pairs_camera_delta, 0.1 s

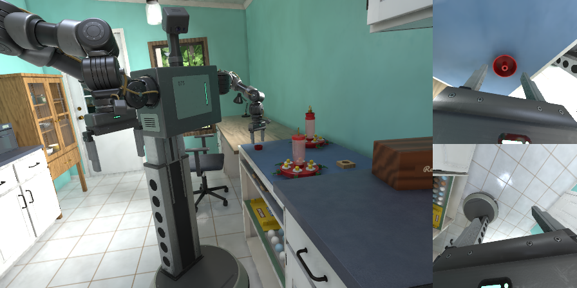R -241 37 626, 10 96 25, -63 26 -73, 110. L 269 -20 1617, 9 96 26, -83 22 -51, 72. Base. Camera 481, -10 -96 -25

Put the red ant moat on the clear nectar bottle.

R: position x=+0 y=+0 z=+0 | L: position x=+3 y=+18 z=+3 | base forward=+0 left=+0 turn_left=+0.0
